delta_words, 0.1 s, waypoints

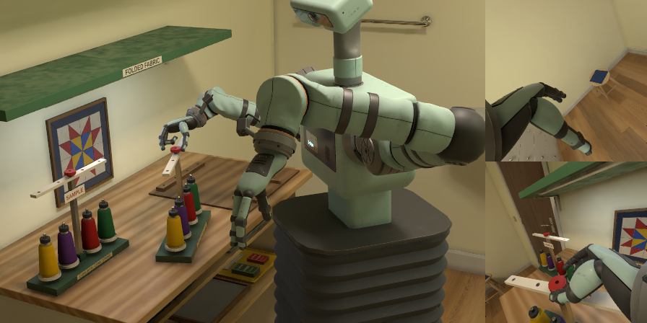R -218 663 1940, -11 57 -82, -99 0 13, 29, tips 9 8 104, 13 62 105, 5 36 62. L 1 476 1007, 0 100 0, 46 0 89, 81, tips 13 10 103, 18 -89 104, 3 -90 105. Base. Camera 948, -1 34 94, 100 3 0

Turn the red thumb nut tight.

R right 38 down 1 tipaway 0 close 12t506512500i500500500m500500500 L left 4 down 2 near 2 tipaway 0 B500500500
